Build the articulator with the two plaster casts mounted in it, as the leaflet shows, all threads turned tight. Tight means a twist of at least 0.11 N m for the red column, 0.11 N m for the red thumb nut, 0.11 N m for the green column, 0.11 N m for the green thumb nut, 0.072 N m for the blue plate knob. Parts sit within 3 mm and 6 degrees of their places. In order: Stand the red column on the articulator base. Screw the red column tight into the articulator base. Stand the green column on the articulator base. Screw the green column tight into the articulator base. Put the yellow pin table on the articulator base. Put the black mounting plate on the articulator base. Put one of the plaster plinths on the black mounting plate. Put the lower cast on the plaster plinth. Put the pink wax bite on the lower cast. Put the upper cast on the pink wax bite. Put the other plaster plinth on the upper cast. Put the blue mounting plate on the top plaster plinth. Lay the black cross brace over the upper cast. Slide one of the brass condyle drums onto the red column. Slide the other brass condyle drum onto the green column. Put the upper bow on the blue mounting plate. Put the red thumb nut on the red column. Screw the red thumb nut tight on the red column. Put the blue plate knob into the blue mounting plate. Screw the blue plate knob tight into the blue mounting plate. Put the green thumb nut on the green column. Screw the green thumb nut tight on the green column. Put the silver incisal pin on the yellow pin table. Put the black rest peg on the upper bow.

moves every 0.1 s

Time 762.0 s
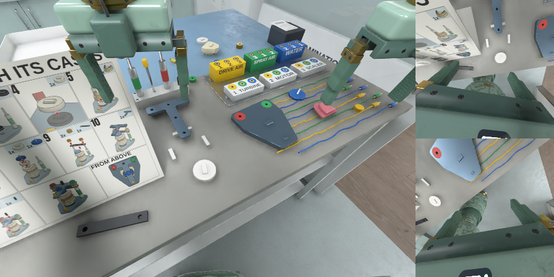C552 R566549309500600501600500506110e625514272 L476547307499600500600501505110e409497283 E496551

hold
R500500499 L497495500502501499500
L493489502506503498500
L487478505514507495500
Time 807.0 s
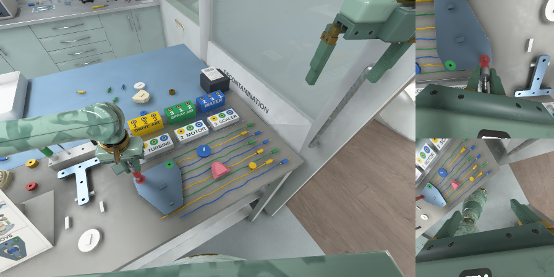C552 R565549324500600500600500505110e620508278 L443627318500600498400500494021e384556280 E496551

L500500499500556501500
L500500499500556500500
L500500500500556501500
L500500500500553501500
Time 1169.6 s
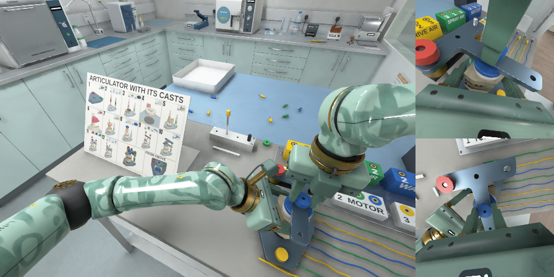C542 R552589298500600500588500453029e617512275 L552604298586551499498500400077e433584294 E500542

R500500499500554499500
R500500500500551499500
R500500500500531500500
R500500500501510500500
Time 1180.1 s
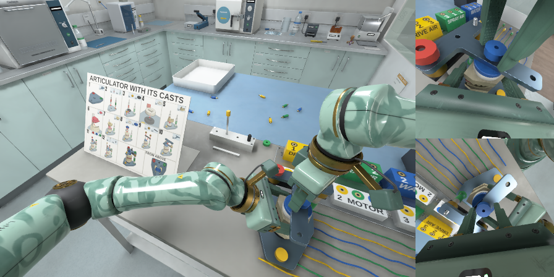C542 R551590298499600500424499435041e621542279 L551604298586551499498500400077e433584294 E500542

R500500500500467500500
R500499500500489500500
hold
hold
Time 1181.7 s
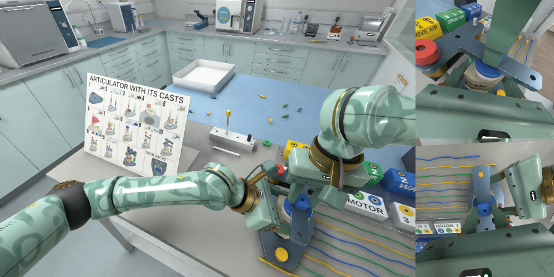C542 R552590298499600500407499536031e621536278 L551604298586551499498501400077e433585294 E500542

R499500499500557499500
R499500499499557499500
R499500499499558500500
R499501499500558500500
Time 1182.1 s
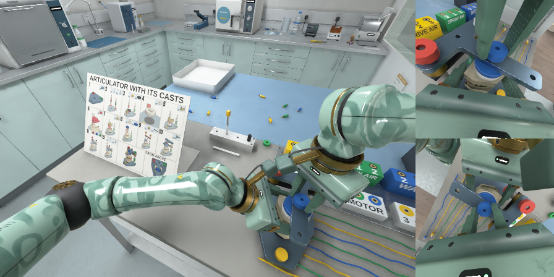C542 R552589298499600500468500595031e621530278 L551604298586550498498500400077e433585294 E500542

R499501500500558499500
R499500500500557499500
R499500500500558499500
R499501500500558500500
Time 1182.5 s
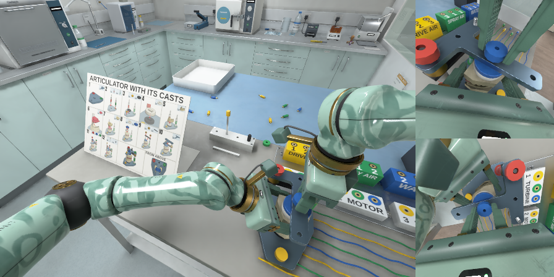C542 R552590298500600499554501584031e620524277 L551604298586551499498500400077e433585294 E500542

R499501500500557500500
R499500501500557499500
R499500501500558499500
R499501501500558499500
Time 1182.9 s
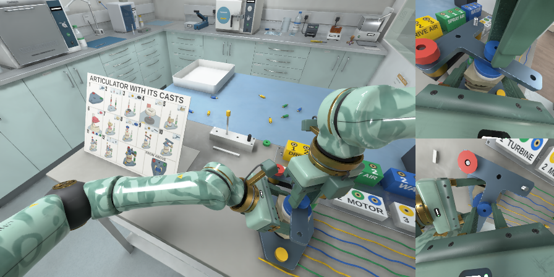C542 R551590298500600499599501512031e619518277 L551604298586551499498500400077e433585294 E500542

R500500501501557499500
R500500501501558499500
R500500500500558499500
R500500500500559499500
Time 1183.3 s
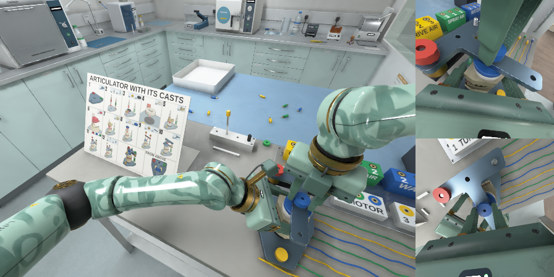C542 R551590298499600499572500430031e616512276 L552604298586551499498500400077e433584294 E500542

R500500500500554499500
R500500499500533500500
R500500499500510500500
hold
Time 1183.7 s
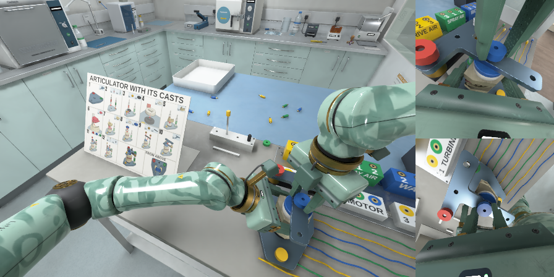C542 R551590298499600499538500408031e614507275 L552604298586551498498500400077e433584294 E500542

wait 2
R499500499
hold
R499500499500500500510
hold
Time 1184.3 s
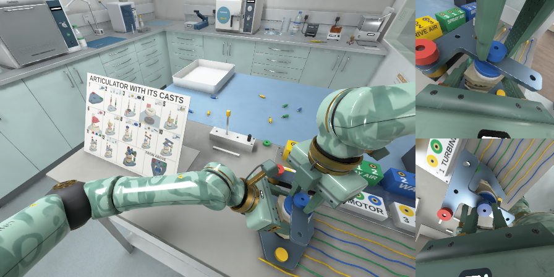C542 R551590298500600500539500408032e614507275 L551604298586551498498500400077e433584294 E500542

hold
hold
R500500499500496500500
R501500499500476500500
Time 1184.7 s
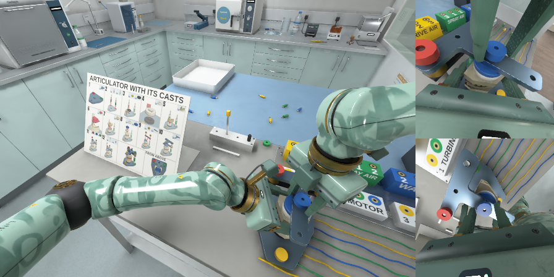C542 R551590298499600499541500409041e614508275 L551604298586551499498500400077e433584294 E500542

R501499500500454501500
R500499500500444501500
R500500500501442501500
R500500499501442501500
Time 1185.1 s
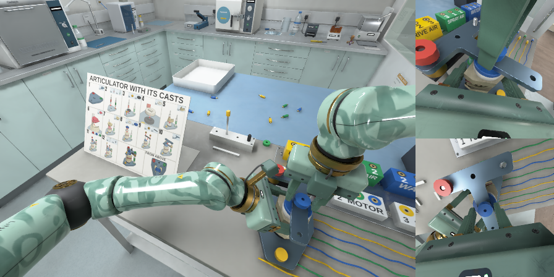C542 R551590298499600500593501464041e617514276 L551604298586551499498500400077e433584294 E500542

R500500499500442500500
R500500500500442500500
R499500500500442501500
R499500499500443501500
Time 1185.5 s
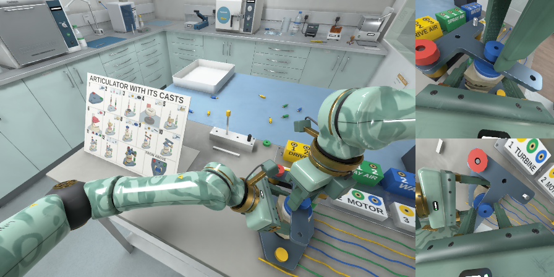C542 R551590298499600500587501549041e619521277 L551604298586551499498500400077e433584294 E500542

R500499499500442500500
R500499499500442500500
R499500500500442501500
R500500500500442501500
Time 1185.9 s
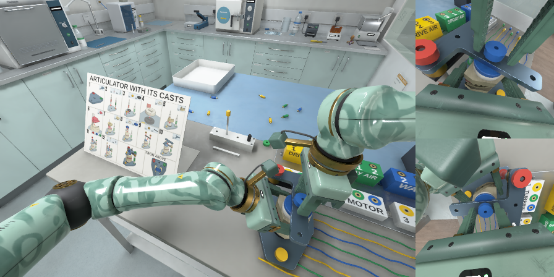C542 R551590298500600499516501599041e620527278 L551604298586551499498500400077e433584294 E500542

R500500499501442501500
R499500499501442501500
R500499499500443501500
R500499500500443500500
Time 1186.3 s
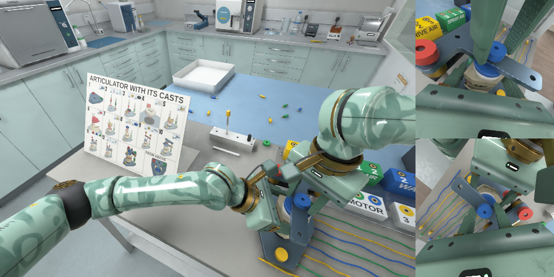C542 R551590298499600499434500575041e621533278 L551604298586551499498500400077e433584294 E500542

R500500500501442500500
R500500499500443501500
R500500499500442501500
R500500500500442501500
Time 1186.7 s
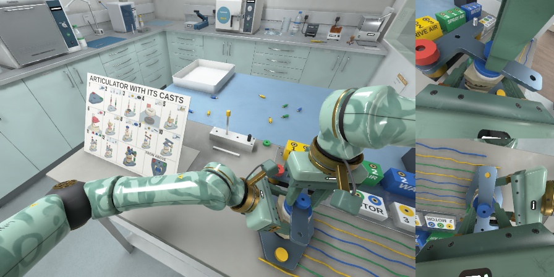C542 R552590298499600499400499496041e621539279 L551604298586551499498500400077e433584294 E500542

R499500500501442501500
R499499500501442501500
R500499499500446500500
R500500499500467500500
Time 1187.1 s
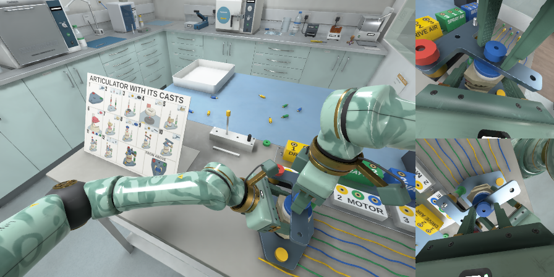C542 R551590298500600500438499421041e621544279 L551604298586551499498500400077e433584294 E500542

hold
R500500499500499500500
hold
R500499500500500500485
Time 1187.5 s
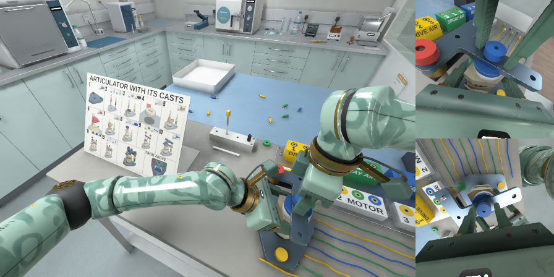C542 R552590298500600500446499416041e621545279 L551604298586551499498500400077e433584294 E500542

hold
hold
R499500499
R499500499500504500500
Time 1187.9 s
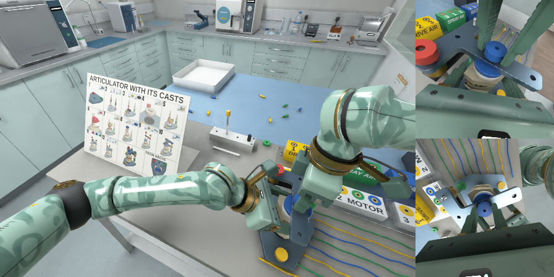C542 R551590298500600500446499416031e621545279 L551604298586551499498501400077e433584294 E500542

R500500499500525500492
R500500499500547500500
R500500499500556499500
R500500500500557499500
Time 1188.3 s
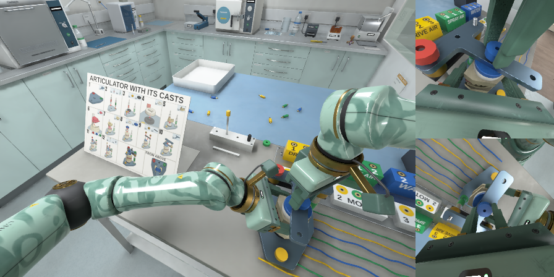C542 R551590298499600500405499470031e621541279 L551604298586551499498501400077e433585294 E500542

R500500500500558499500
R500500499500558499500
R499500499500558499500
R499500499500559499500
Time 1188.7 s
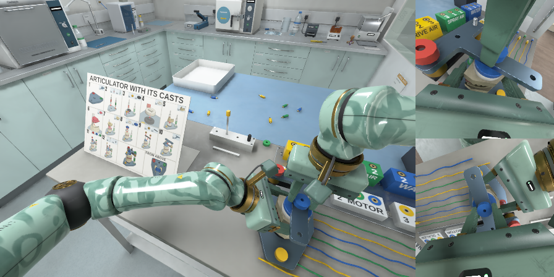C542 R551590298500600500416500555031e621535278 L551604298586551499498500400077e433585294 E500542

R499500499500558500500
R499500499500558500500
R500500499499558500500
R499500500499557500500
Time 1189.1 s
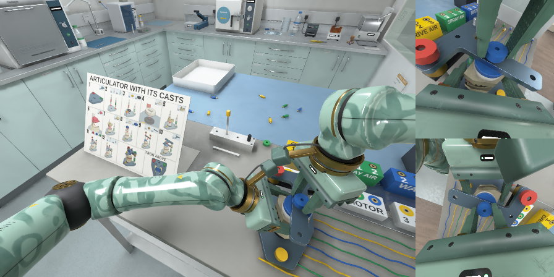C542 R552590298499600500490500600031e621529278 L551604298586551499498500400077e433585294 E500542

R499500500500558499500
R499500500500558499500
R499500500500557499500e497485499
R500500500500558499500
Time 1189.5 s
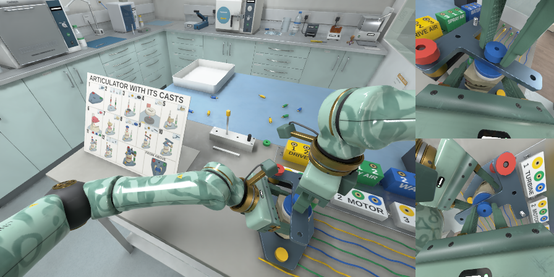C542 R551589298500600500571500571031e620523277 L551604298586551499498500400077e433584294 E500542

R500500500500558500500
R500500500500558500500
R500500500500558499500
R499500500500557499500
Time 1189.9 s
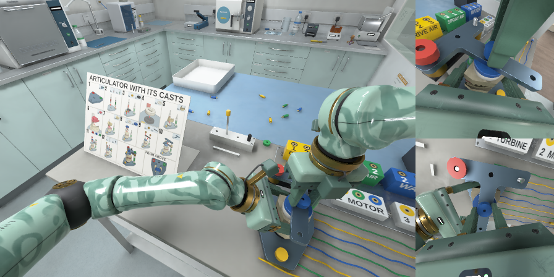C542 R552589298500600500600500490031e618517276 L551603298586551499498500400077e433584294 E500542

R499500500500558499500
R500500499500559500500
R500500499500558500500
R500500500500554499500
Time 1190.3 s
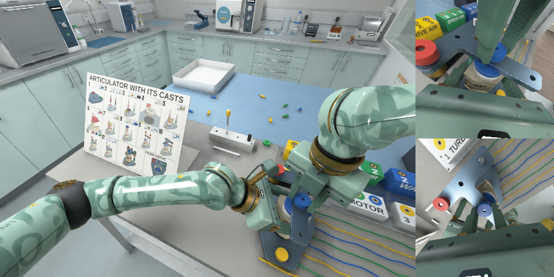C542 R551589298499600500555500417031e616510275 L551603298586551498498500400077e433584294 E500542

R500500500500533499500
R500500500500511500500
hold
hold
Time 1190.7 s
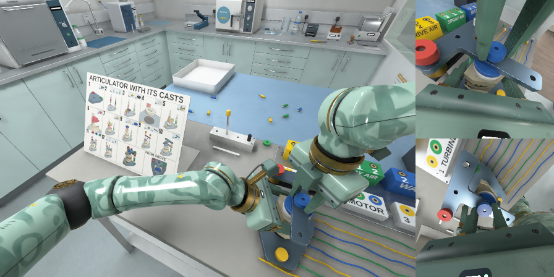C542 R551589298499600500538500407031e614507275 L552603298586551499498500400077e433584294 E500542

R500500499500499500510
hold
hold
hold
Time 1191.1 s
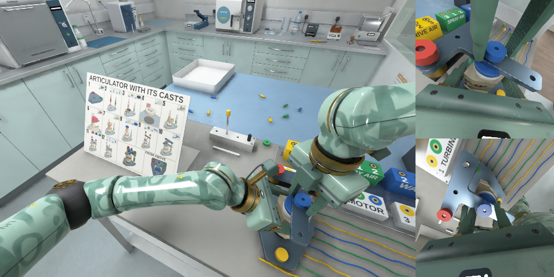C542 R551589298499600499538500408041e614507275 L551603298586551499498500400077e433584294 E500542

R500500500500496500500
R500500500500476500500
R500500500500454500500
R500500499500443501500
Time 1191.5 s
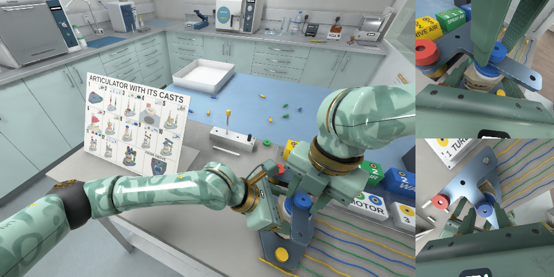C542 R551590298500600499576500435041e616510275 L551603298586551499498500400077e433584294 E500542

R500499499500442501500
R500499499501442501500
R500500500500443501500
R500500500500443500500
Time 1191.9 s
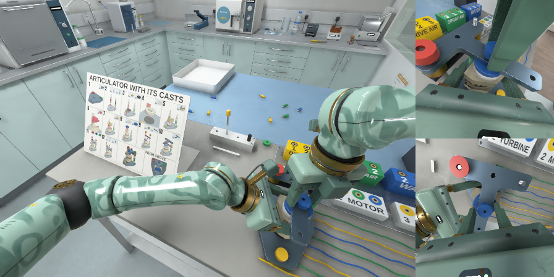C542 R552590298499600499598501519041e618517276 L551603298586551499498500400077e433584294 E500542

R500500500500442501500
R499500499500442501500
R500500499501442501500
R500499500501443501500
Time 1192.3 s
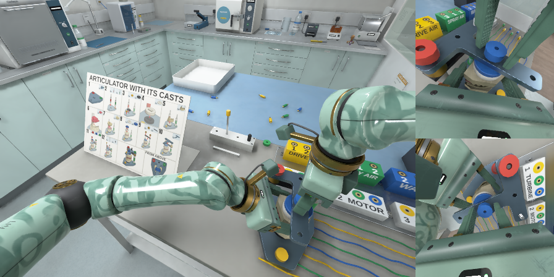C542 R552590298499600500548501588041e620524277 L551603298586551499498500400077e433584294 E500542

R500499500500442500500
R499500499500442500500
R499500499500443501500
R500500499501442501500
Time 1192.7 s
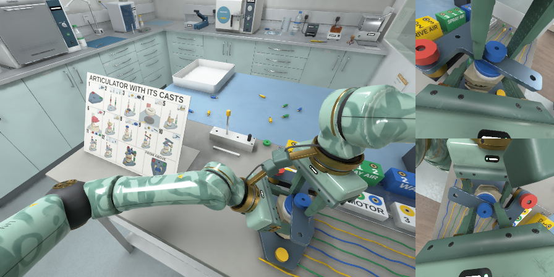C542 R552589298499600499461500592041e621530278 L551603298586551499498500400077e433584294 E500542

R500500500501442501500
R500499500500443500500
R500499500500442500500e501508501
R499500499500442501500
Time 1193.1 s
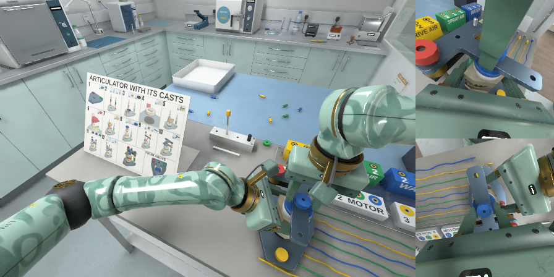C542 R552590298500600499404500529041e621535278 L552604298586551499498500400077e433585294 E500542

R499500499501443501500
R500500499501442501500
R500500500500442501500
R500500500500442501500
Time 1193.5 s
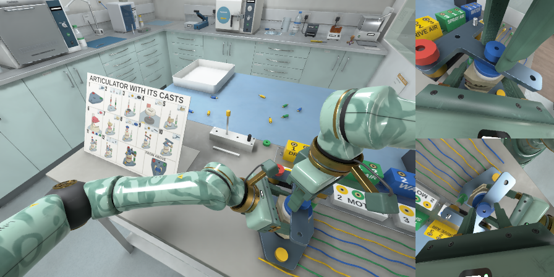C542 R552590298499600499417499444041e621541279 L551604298586551499498500400077e433584294 E500542

R500499500500447500500
R500499499500467500500
hold
hold
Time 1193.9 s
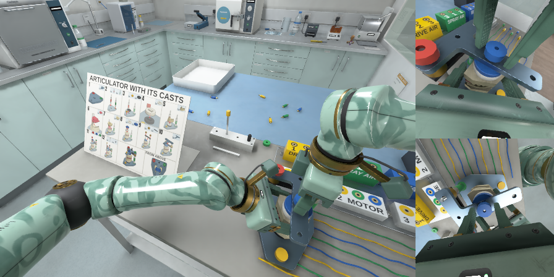C542 R552590298500600499446499416041e621544279 L551604298586551499498500400077e433584294 E500542

R500500500501500500500
hold
hold
R499499499500500500484
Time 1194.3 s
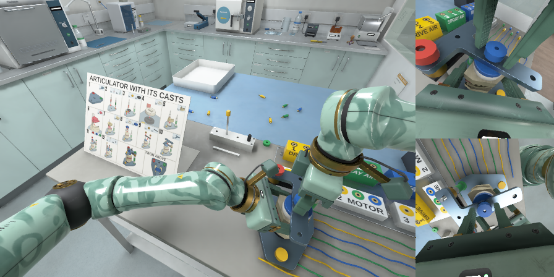C542 R552590298500600500446500416041e621544279 L551604298586551499498500400077e433584294 E500542

hold
hold
hold
R500500500500504500493
R500500500500523500500
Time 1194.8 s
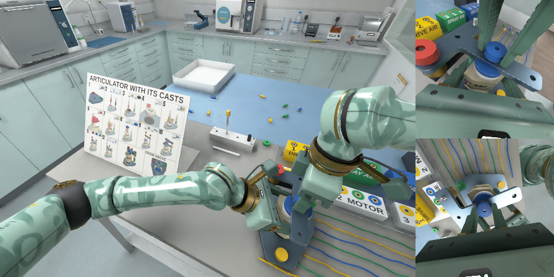C542 R551590298500600500445500417030e621544279 L551604298586551499498500400077e433584294 E500542

R500500499500544500504
R500500499500553499500
R500500499499555499500
R500500500499554500500
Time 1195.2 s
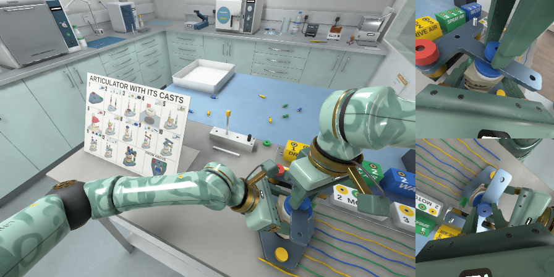C542 R552590298500600500403500476030e621539279 L551604298586551498498501400077e433584294 E500542

R500500500500555500500
R500500499500554499500
R500500499500554499500
R500500499500555499500
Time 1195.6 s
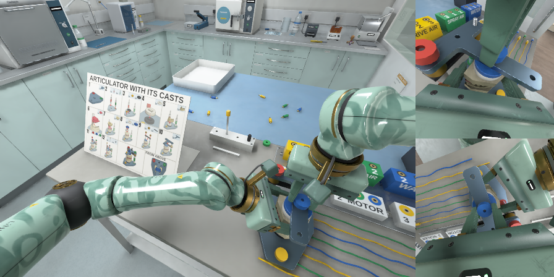C542 R552590298500600500417500556030e621534278 L551604298586551499498501400077e433584294 E500542

R500500500500554500500
R499500500499555500500
R499500500499555499500
R499500500500554499500
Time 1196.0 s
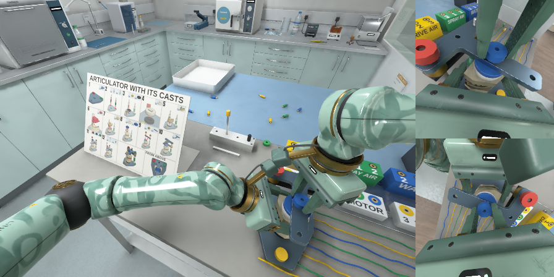C542 R552590298500600499486501599030e621528278 L551604298586551499498500400077e432584294 E500542

R499500500500554499500
R500499500500554500504
R500499500500555500500
R500499500500554499500
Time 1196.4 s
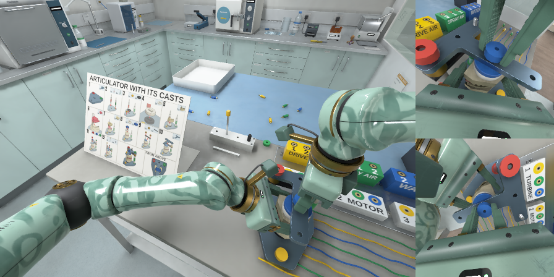C542 R552590298499600500564501577029e620523277 L551604298586551499498500400077e433584294 E500542

R500499500500554499500
R500499500500555499500
R500500500500555499500
R500500500500556499500
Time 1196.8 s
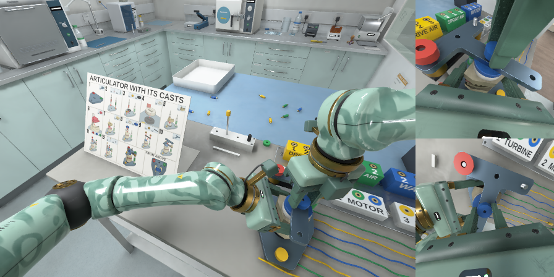C542 R552590298500600500600500505032e618517277 L551604298586551499498500400077e433584294 E500542

R500499500500556500490
R500499500500555500490
R500499500500552499500
R500499499500531499504
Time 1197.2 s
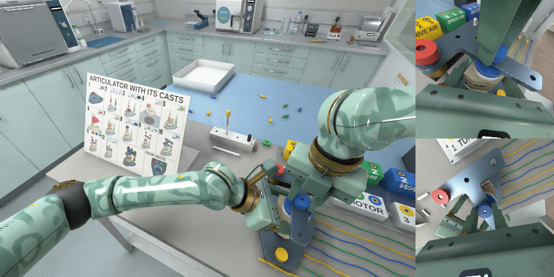C542 R552590298499600500572500431031e616511275 L551604298586551498498500400077e433584294 E500542

R500499499500512500500
R500499499500503500490
hold
hold
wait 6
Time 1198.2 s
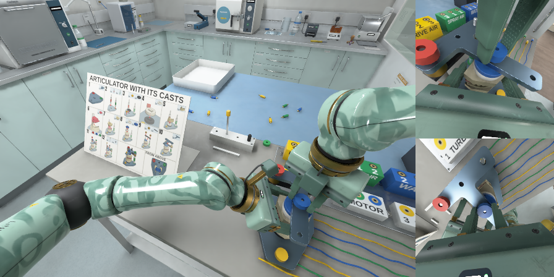C542 R552590298499600500565500424031e616511275 L551604298586551499498500400077e433584294 E500542

R500499499500507500500
R500499499500515500500
R500499499500518499500
R500499499500517499500
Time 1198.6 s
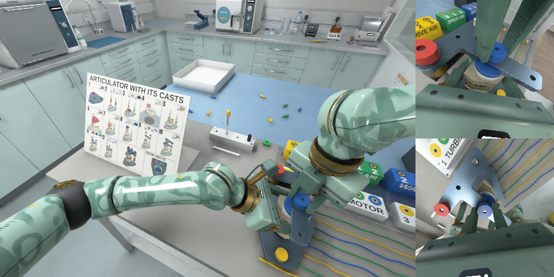C542 R552590298500600500551500414031e615509275 L551604298586551499498500400077e433584294 E500542

R500499499500510500500
hold
hold
R501499499500500500510
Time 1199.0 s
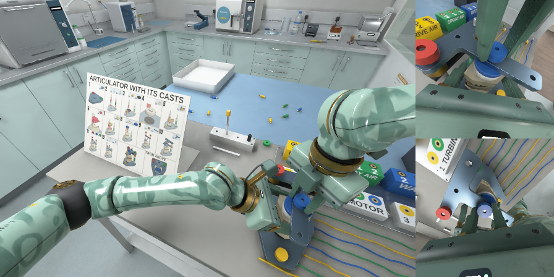C542 R551590298499600500543500410031e615508275 L551604298586551498498500400077e433584294 E500542

hold
hold
hold
R500500500500488500500
